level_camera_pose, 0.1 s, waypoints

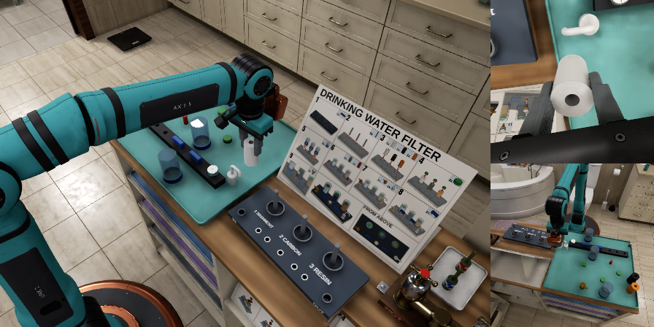R -5 700 695, 0 100 0, -73 -1 68, 38. Camera 844, -2 74 67, 100 3 0
R499675424500600500427499568038

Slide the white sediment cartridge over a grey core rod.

R511662397500600500427500568028
